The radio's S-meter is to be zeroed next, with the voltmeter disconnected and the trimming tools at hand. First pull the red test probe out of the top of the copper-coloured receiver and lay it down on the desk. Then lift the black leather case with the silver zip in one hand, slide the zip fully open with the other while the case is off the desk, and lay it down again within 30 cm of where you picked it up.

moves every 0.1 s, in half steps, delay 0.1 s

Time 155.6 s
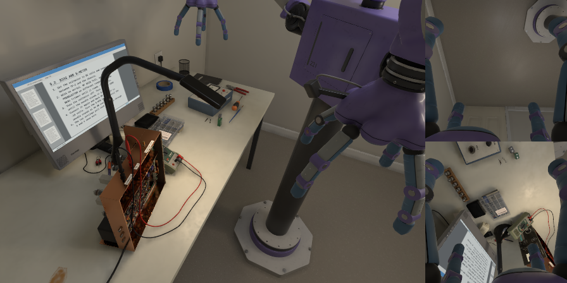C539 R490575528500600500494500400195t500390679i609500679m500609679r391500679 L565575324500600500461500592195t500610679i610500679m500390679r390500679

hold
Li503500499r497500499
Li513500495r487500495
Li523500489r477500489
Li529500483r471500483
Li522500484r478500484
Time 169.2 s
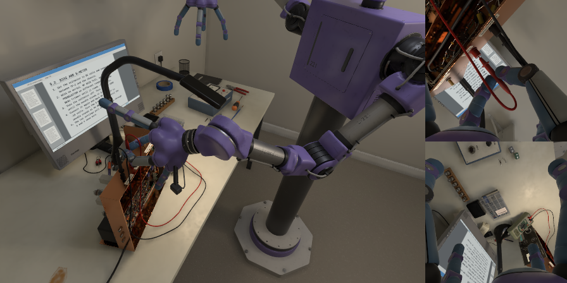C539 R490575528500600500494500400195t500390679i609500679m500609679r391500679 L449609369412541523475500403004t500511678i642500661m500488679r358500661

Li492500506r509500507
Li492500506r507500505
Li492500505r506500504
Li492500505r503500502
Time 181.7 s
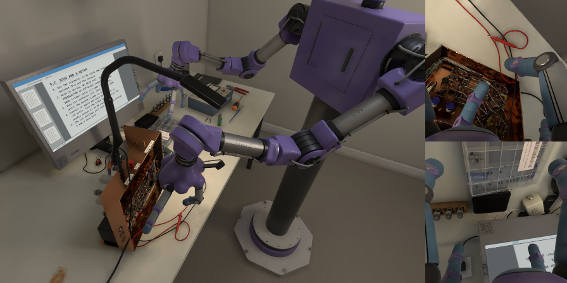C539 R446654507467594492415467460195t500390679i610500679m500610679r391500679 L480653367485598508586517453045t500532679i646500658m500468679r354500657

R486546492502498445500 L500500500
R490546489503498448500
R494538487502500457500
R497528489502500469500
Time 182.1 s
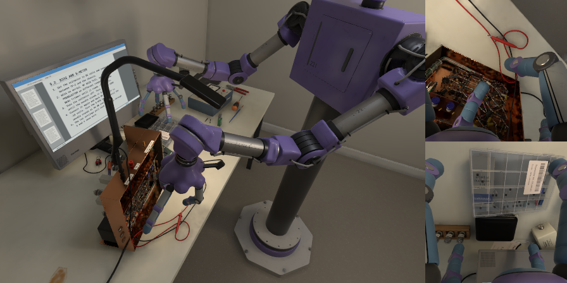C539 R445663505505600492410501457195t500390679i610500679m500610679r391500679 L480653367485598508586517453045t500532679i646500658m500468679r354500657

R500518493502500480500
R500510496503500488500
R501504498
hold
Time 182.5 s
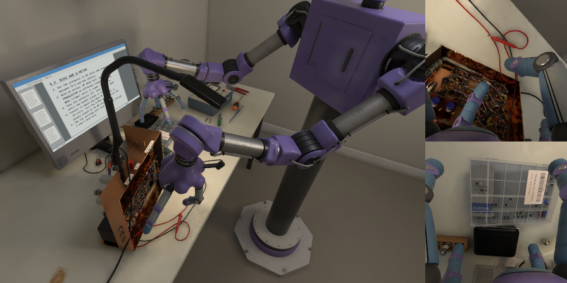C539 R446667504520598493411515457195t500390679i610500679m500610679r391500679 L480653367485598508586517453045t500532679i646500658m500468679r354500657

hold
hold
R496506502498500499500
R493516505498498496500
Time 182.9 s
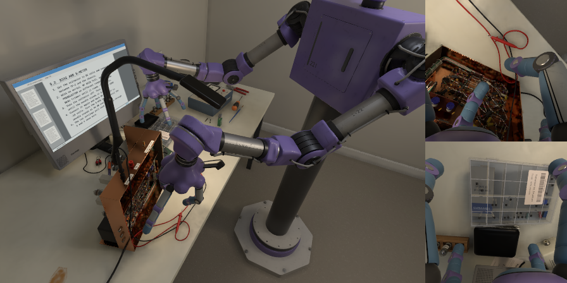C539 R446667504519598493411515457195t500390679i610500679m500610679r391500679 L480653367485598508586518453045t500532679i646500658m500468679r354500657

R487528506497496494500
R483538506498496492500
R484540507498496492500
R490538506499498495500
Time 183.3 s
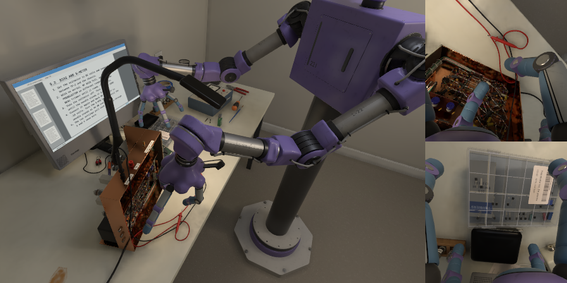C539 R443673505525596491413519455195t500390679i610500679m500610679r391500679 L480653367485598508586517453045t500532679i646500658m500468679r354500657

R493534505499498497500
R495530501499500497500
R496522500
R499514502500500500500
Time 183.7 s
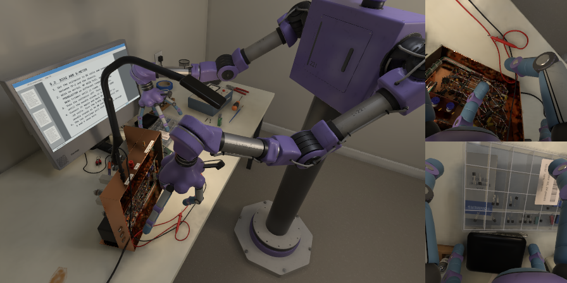C539 R441680506529595490414522454195t500390679i610500679m500610679r391500679 L480653367485598508586517453045t500532679i646500658m500468679r354500657

hold
R500502500500500500500
hold
Rt500506500i494500500m500494500r506500500
Rt500512500i488500500m500488500r512500500
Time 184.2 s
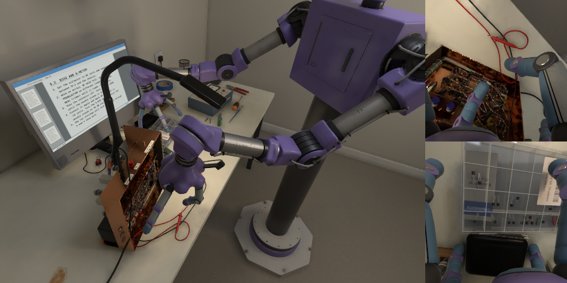C539 R441682506529595491414522454195t500391679i609500679m500609679r391500679 L480653367485598508586518453045t500532679i646500658m500468679r354500657

Rt500511500i489500500m500489500r511500500
Rt500508500i489500500m500489500r511500500
Rt500505500i490500500m500490500r510500500
Rt500505500i496500500m500501500r499500500
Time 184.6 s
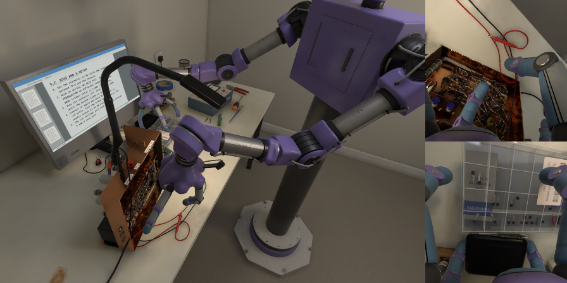C539 R441682506529595491414522454171t500404679i594500679m500595679r405500679 L480653367485598508586518453045t500532679i646500658m500468679r354500657

Rt500506500i497500500
Rt500501501i491500501m499488501r512501501
Rt500513502i472500500m499467501r533501501
Rt500525501i456500496m499451497r549501497
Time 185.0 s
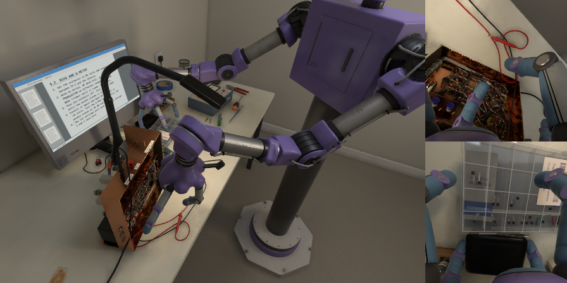C539 R442682506529595491414522454162t500410680i585500680m502592679r409498679 L480653367485598508586518453045t500532679i646500658m500468679r354500657

Rt500526499i460500494m495452495r548505495
Rt500489498i520500499m492505499r493506499
Rt500483497i533500500m487508499r486511499
Rt500482497i539500499m486509499r485513498
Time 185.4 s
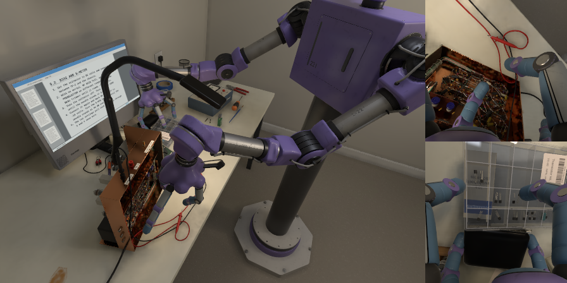C539 R441681506530595489414522454146t500419680i571500680m508585679r417489679 L480653367485598508586518453045t500532679i646500658m500468679r354500657

Rt500495499i512500499m492504499r493509499
Rt500502500i498500500m494500499r498510499
Rt500503501i493500501m496498500r502510500
Rr505508500
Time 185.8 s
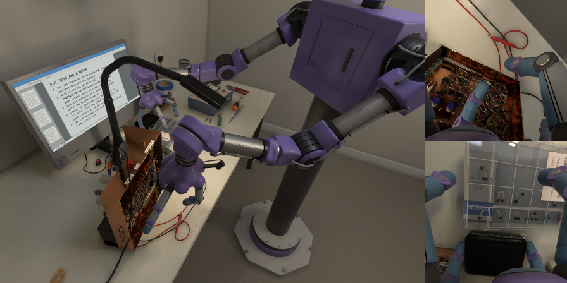C539 R442682506530595490414522454165t500410678i592500679m498595677r403501677 L480653367485598508586517453045t500532679i646500658m500468679r354500657

Ri498500500m497494501r507506501
Rm498493502r509504502
Rm498491502r511503502
Rm497490502r512502502
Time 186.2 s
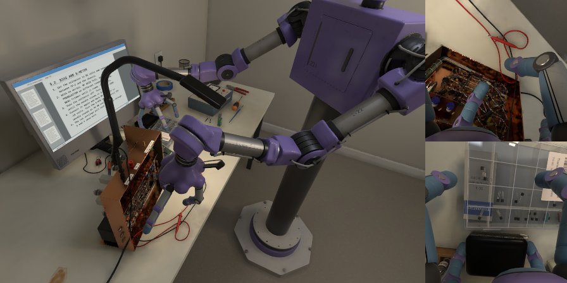C539 R442682506529595491414522454165t500411679i589500679m500595678r404503677 L480653367485598508586518453045t500532679i646500658m500468679r354500657

Rm496489501r512502502
Rm496489501r513502502
Rm495488501
Rm495488501r513504501
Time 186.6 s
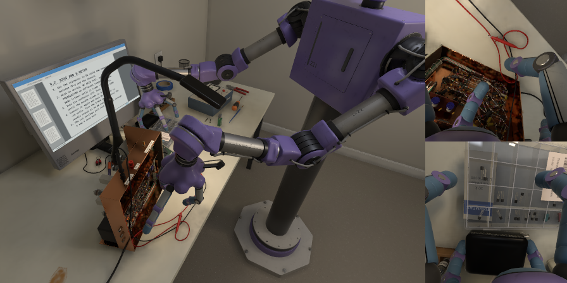C539 R441682506529595491414522454162t500411679i589500679m502593678r407500678 L480653367485598508586518453045t500532679i646500658m500468679r354500657

Rm494488501r513505501
Rm494487501
Rr513506501
R500498500m493486502r514507501 Lt500495500m500505500
R500492500m492486502 L504502500503502502500
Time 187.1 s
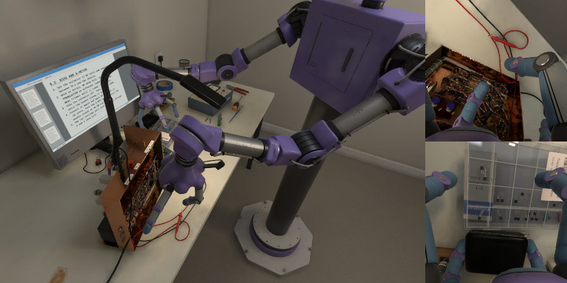C539 R442682506529595491414522454161t500411679i589500679m502591678r409498678 L480653367485598508586518453044t500532679i646500658m500468679r354500657

R500484500r514508501 L508502502508504507500t500495500m500505500
R501474498m491486501r515508501 L514502504515504511500t500499499m500501499
R503464499m491485501r515509501 L518500506520506517500t500494497i497500502m500509496r502500502
R508454498501500503500m490485501r516509501 L522500510526510520500t500499500i500500499m500501500r500500501
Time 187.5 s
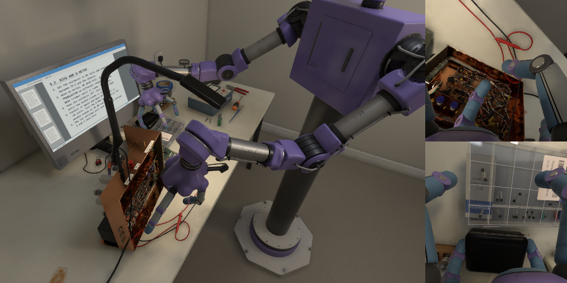C539 R442677505529595491414522454160t500411679i589500679m502591679r409498678 L482654368479596516584526452034t500526678i646500658m500473678r354500657

R512446495501500505500r516510501 L525498512528512519500t500493497i497500502m500509496r503500503
R516440493502500508500m489484501 L526496515530510520500t500489494i495500504m500516491r508500506
R518438485498498511500r517510501 L528494516531510518500t500485492i493500505m500521488
R524442463487492514500m488483501r517511501 L528492519533510519500t500491495i492500506m500514492r508500506
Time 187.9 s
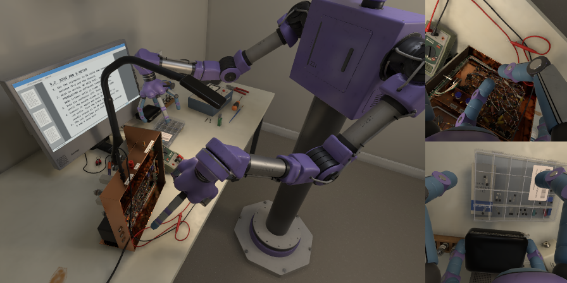C539 R444666504524597492413517454160t500411679i589500679m502591679r409498678 L487653371468587536575547454009t500515673i641500661m500487671r360500662

R529448443476486514500r518511501 L528490519534510517500t500511507i506500495m500486509r493500494
R540452431469484510500r518512501 L528488519534510517500t500514508i509500494m500481511r492500494
R551452428465484508500m487482500r519512501 L527486521535510516500m500484509
R560456429465484505500 L527486521535510516500t500503501r497500497
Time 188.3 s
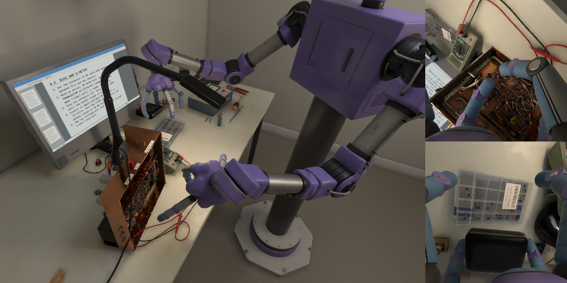C539 R451654491515596477417500444160t500411679i589500679m502591679r409498678 L493650376461572558565566462024t500523678i645500658m500479677r356500659

R566458430465484500500r520513501 L527486521535510516500r499500499
R571462430465484496500m486482500 L529486522535508516500
R574464430465484496500m486481501r520514501 L529484522536508514500
R577466432466484494500r521514501 L529482522536506514500t500501500
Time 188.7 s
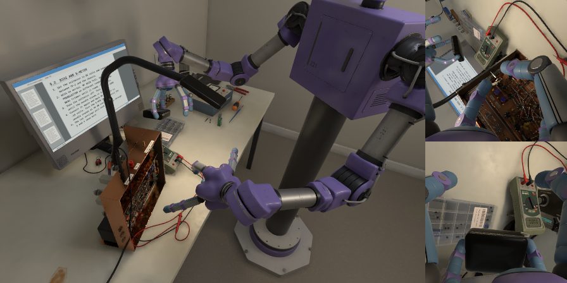C539 R466646476517588457424484437160t500411679i589500679m502591678r409498678 L499646381458551575555580476028t500524678i646500658m500476679r354500657

R579470433467482492500m485480500 L527484521535506516500
R581472434466482491500r522515501 L527486521535506516500
R579474433466484491500m484479500 L527484521535504516500
R577478432466484491500 L529484522535502516500
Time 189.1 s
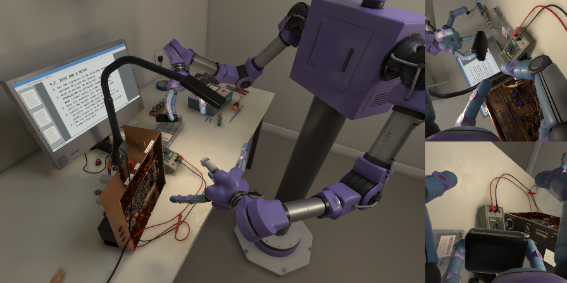C539 R483639461527576440431472433160t500411679i589500679m502591678r409498679 L505641386458526587545589496029t500525678i646500658m500476679r354500657

R575482431464484490500r523516501 L530484520535502516500
R574486430464484490500m484478500 L528486519532502516500
R568492428462486489500r524517500 L525486517530500515500
R561498424463490488500r525517500 L521488515527498513500
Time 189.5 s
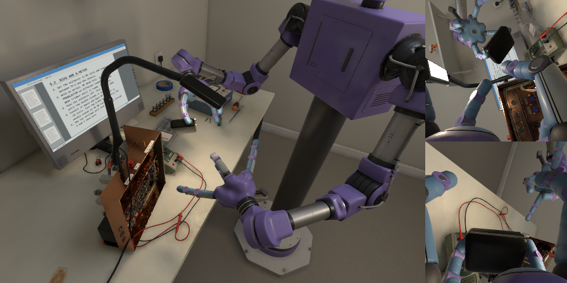C539 R499635446538557427437459434160t500411679i589500679m501591678r409498679 L511637391457499590535592517029t500525678i646500658m500476679r354500657

R553510425465494484500m484477500 L517492510522498510500
R544522424469498482500m483477500r526518500 L512496507515500506500
R536530426473500479500 L507496504508500502500
R527532437477502480500m483476500r527518500 L502498504503500502500
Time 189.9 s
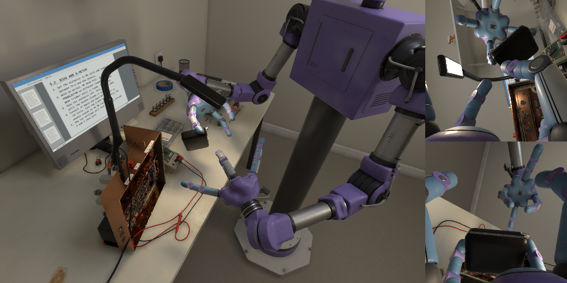C539 R510637429547533418434451443160t500411679i589500679m501591678r409498679 L514635393456484589529591530029t500525678i646500658m500476679r354500657

R520528449484502484500r527518499
R513520466491502488500m482475500r528519499
R508512479495502493500
R504506493r528519499
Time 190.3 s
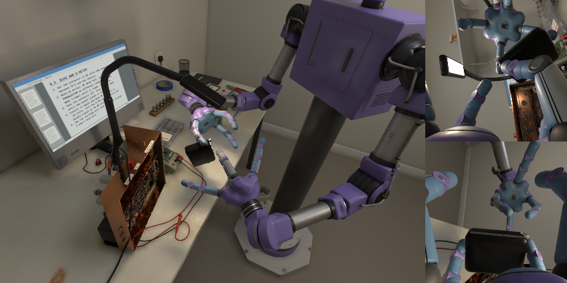C539 R514641419549518415428454449160t500411679i589500679m501591678r409498679 L514634393456483588528591531029t500525678i646500658m500476679r354500657

Rm482474500r529520499
hold
Rm481473499
Rr530520498
Rm481472499r530521498 L499498506
Rr531521498 L495498516
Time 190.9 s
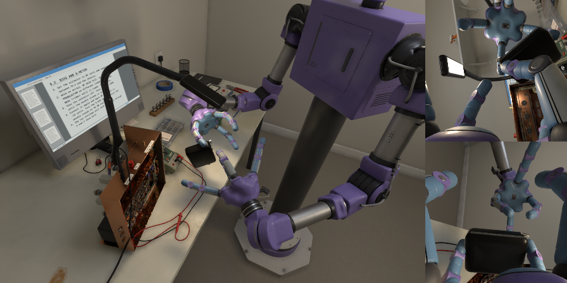C539 R515642419549518414427454449161t500411679i589500679m501591678r409499679 L514634393456483588528591531029t500525678i646500658m500476679r354500657

Rm480471499 L488496532499498502500
L483492548498496503500t500499500
Rm480470499r531522498 L480490553498494503500t500498499i499500501m500503498r501500501
L480492546t500500501i500500499m500501500r499500500
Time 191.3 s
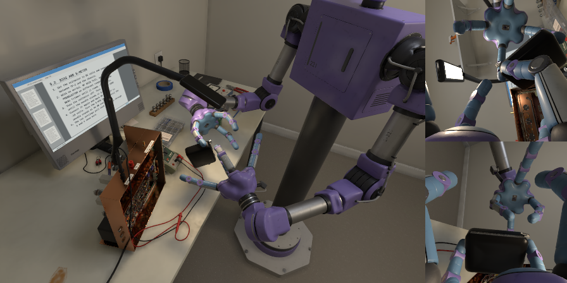C539 R515642419549518414427454449161t500411679i589500679m501591678r409499679 L512634399455483588526591531029t500525678i646500658m500476679r354500657

Rm479469499r532522498 L480494537t500499500i499500500m500502499r500500501
L481496533498500499500t500496498i497500502m500506497r505500504
Rm479468498r533523497 L486496524t500500501i505500496m500499501r501500500
L491496516t500501501i505500496r497500498
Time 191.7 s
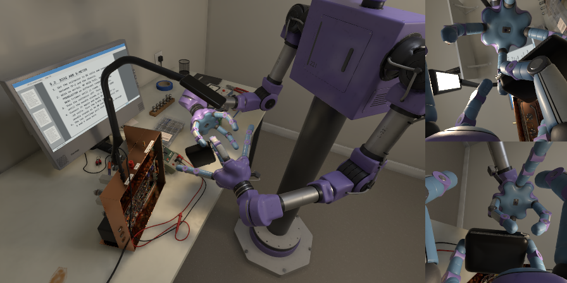C539 R515642419549518414427454449160t500411679i589500679m501591679r409499679 L508632408454483587525592531024t500522678i640500663m500479677r356500659

L496498507t500502501r497500497
Rm478467498r533524497 L496500502i503500497r495500496
Rr534524497
Rm478466498 L500500500t500498500m500502500
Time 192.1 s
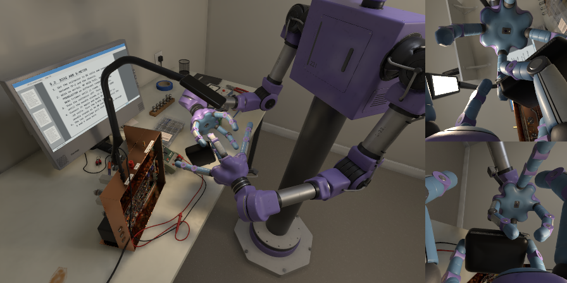C539 R514642419549518414427454449161t500411679i589500679m501591678r410499678 L507632410454484587525592530027t500524679i645500659m500477679r356500659

Lt500491500m500509500
Rm477465497 Lt500497499i499500501m500505498r502500502
Rr535525497 Lt500495500i501500500m500506500r501500500
Lt500496500m500505500
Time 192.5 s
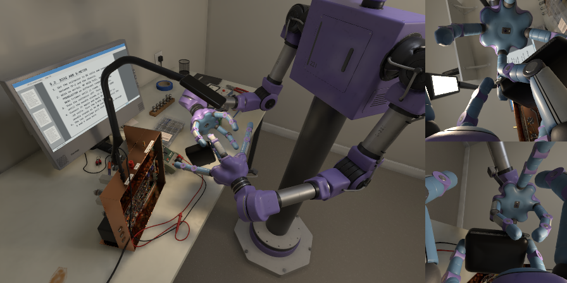C539 R514642419549518414427454449160t500411679i589500679m501591678r410499678 L507632410454484587525592530016t500518679i645500658m500482679r354500658

Rm477464497 Lm500503501r499500499
Rm476464497r536526496 Lt500499499m500502499
Rm476463497 Lt500497497i498500501m500506496r502500502
Lt500494496i494500505m500510494r507500506
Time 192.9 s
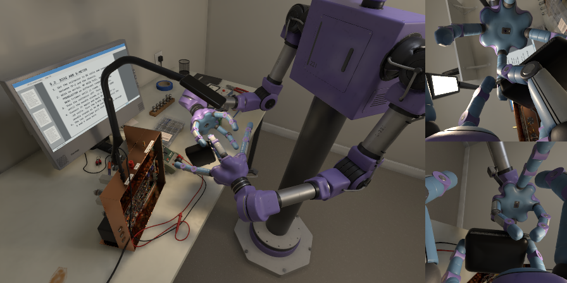C539 R514642419549518414427454449160t500411679i589500679m501591678r410499678 L507632410454484587526592530012t500516679i645500658m500485679r354500657

Li491500507r508500506
Rm476462496r537527496 Lt500493497i493500506r508500506
Rm475462496 Li495500504r508500506
Rm475461496 Lt500495498i497500502m500506497r508500505
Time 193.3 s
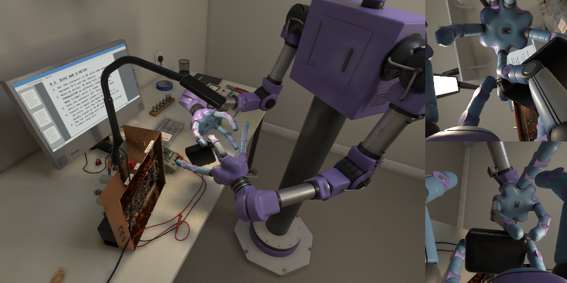C539 R514642419549518414427454449160t500411679i589500679m501591678r410499678 L507632410454484587525592530009t500515678i633500668m500486678r362500664

Rr538527496 Lt500498499i499500500m499503499r508500505
Rm475460496 L500502500i503500498r508500505
R500500500 L502506501i506500496m499503498r504500503
Rr539528495 L502512504t500496498i507500495m499505497
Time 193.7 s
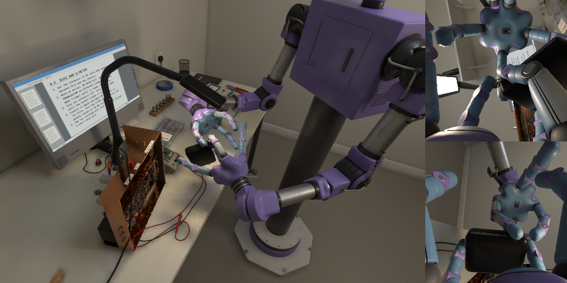C539 R514642419549518414427454449160t500411679i589500679m501591678r410499678 L507632410454484587525592530010t500515679i628500672m500485679r372500670

Rm474459495 L505522507r499500500
L508532510t500497499i503500498r499500499
Rr540529495 L511540513r499500499
Rm474458495 L511544513
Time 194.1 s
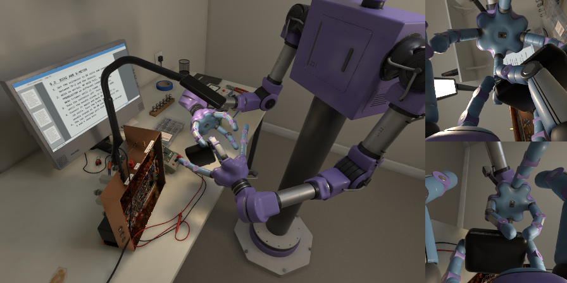C539 R514642419549518414427454449160t500411679i589500679m501591678r409499678 L508636412454484587525592530010t500515678i633500668m501485679r373500671

L511544513m498506497
Rr541529495 L511544513t500497498m498507497
Rm473457495 L511544513t500496497i499500501m497508496r502500501
Rm473457494r542530494 L511544513t500495497i497500502m497509495r505500503
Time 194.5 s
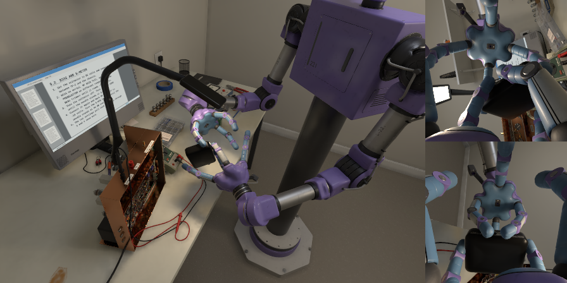C539 R514642418549518414427454449160t500411679i589500679m501591678r409499678 L510645415454484587525592531010t500515679i636500666m501485679r372500671

L511542513t500494497i496500503m497511494r507500504
Rr543529494 L509538512i496500502m497512494r507500504
Rm472457494r544529494 L507528509t500493497i498500501r507500503
Rm472457494r545528494 L503518506r505500502
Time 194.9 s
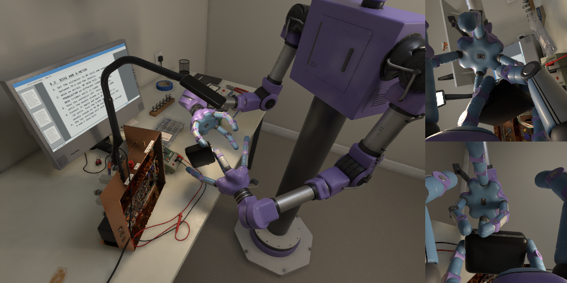C539 R514642418549518414427454449159t500411679i589500679m501590678r408500678 L513654418454484587525592531009t500514678i631500670m501486678r379500674

Rr546528494 L502512504i494500503
Rm472456494r548527494 L502510501r502500501
Li494500504m497510494
Rm471456494r549527494 Li494500503m496510494
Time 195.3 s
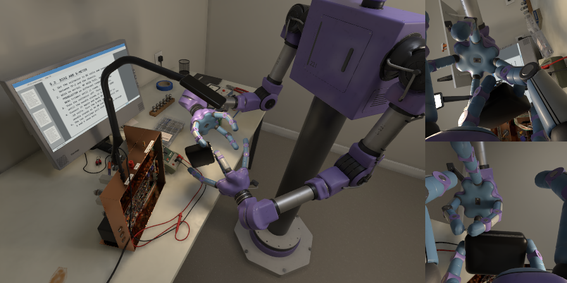C539 R514642418549518414427454449159t500411679i589500679m501590678r406501678 L513657419454484587525592530005t500512677i625500673m501487678r382499676

Rr550526494 Lt500495497m498511494
Rr551526494 Li498500501
Li498500501
L500498500t500499499i503500498m497502499r498501499
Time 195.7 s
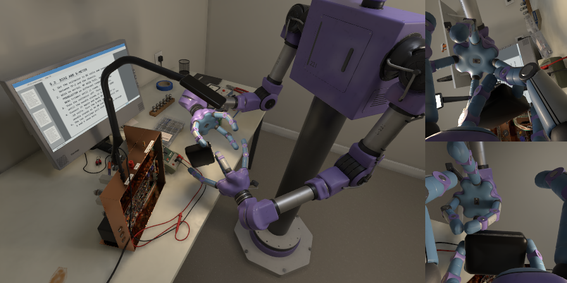C539 R514642418549518414427454449159t500411679i589500679m501590679r406501678 L513657419454484587525592530000t500510676i619500676m503493675r382499676

Rm470456493 L504498500t500507501i514500492m497492502r488501494
Rr551525494 L504496500t500513502i522500486m497484503r483500490
L505496499t500509503i521500485m497489504r478500486
Rm469455493 L506496494t500513502i512500491m498480504r482500487
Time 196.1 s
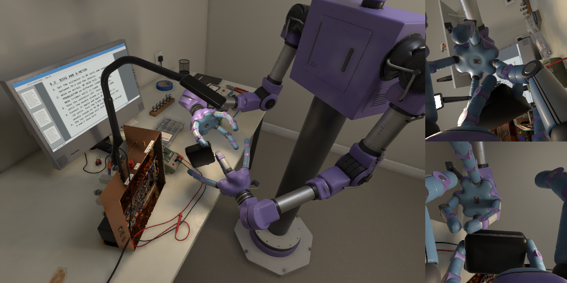C539 R514642418548518414427454449159t500411679i589500679m501590679r407501678 L514657419454484587525592530010t500517677i632500668m502487676r372500671

L511498485i507500494m499486502
Rm468455493r550526494 L518500469t500507500m500491500
L526502452m500498500r497500497
R500502504502500501500 L532502442i502500498
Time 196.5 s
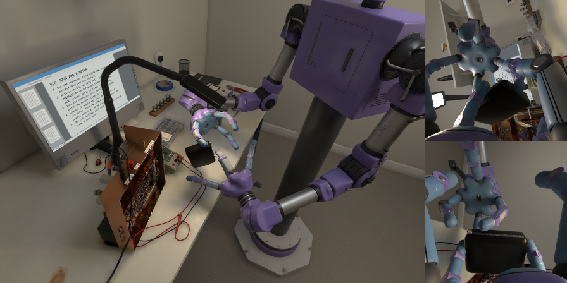C539 R514642419549518414427454449159t500411679i589500679m502589679r408500678 L517657415454484587526592530040t500529679i644500659m500470679r357500660

R500506512505500503500 L534498439
R505512524512502507500m467455493 L534496439i503500497
R508516537522502510500 L534494439
R512520551527502513500m467454493 L532494445
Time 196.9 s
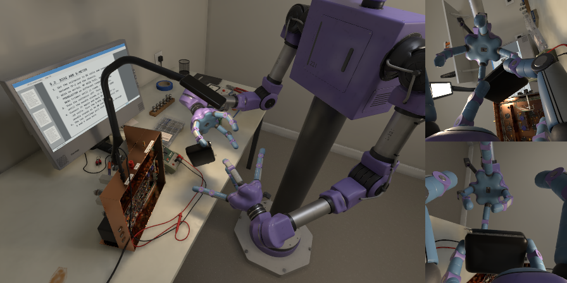C539 R515643421548523415428455447159t500411679i589500679m502590679r408500678 L523656402454484587526592530040t500530679i644500660m500470679r357500660

R515522557530504515500 L529494450
R516524560533504515500 L521494461
R515524562533504515500 L512496475
R512524563533504515500 L506498490
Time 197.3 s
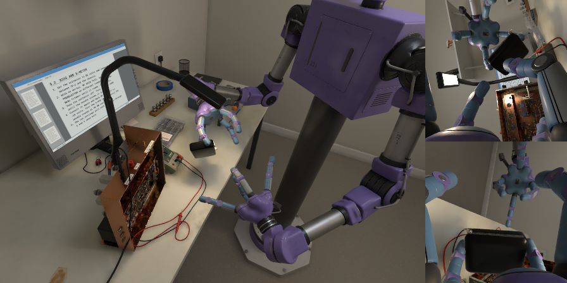C539 R518649433541546421431460440158t500411679i589500679m502589679r408500678 L529655392454484587526592530040t500530679i644500660m500470679r357500660

R510526562532504516500
R508526562532506516500 L500500500
R505528563533506515500
R500528563533508515500
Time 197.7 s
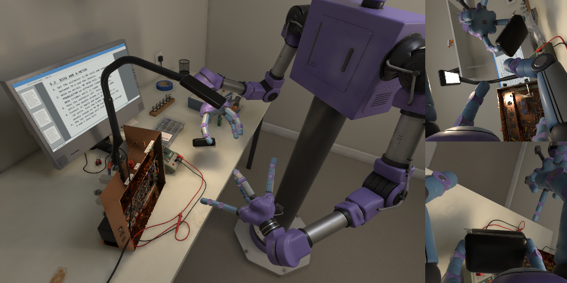C539 R520655447532568434432468434158t500411679i589500679m502589679r408500678 L530655390454484587526592530040t500530679i644500660m500470679r357500660

R494532561535508516500m467455492
R491534562533508515500
R487534562534510513500r549527494
R483534564534512513500
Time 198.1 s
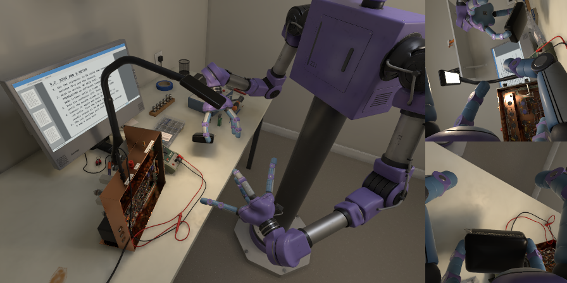C539 R518663461520585451431477432158t500411679i589500679m502589679r408500678 L530655390454484587525592530040t500530679i644500660m500470679r357500660

R480536565534512513500
R478536566535512511500
R475536566533512510500
R475536566533514510500r549528494
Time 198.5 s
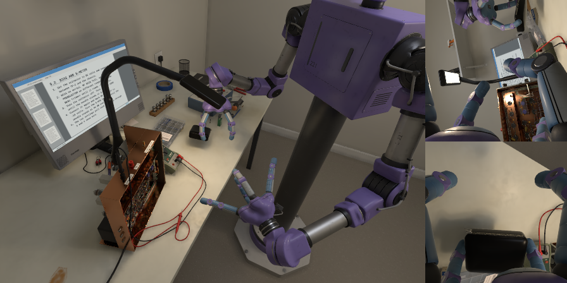C539 R514671476509596472426487434158t500411679i589500679m502589679r408500678 L530655390454484587525592530040t500530679i644500660m500470679r357500660

R474534568534514509500
R478528554530512508500
R482520538522508506500
R491522520512504500500
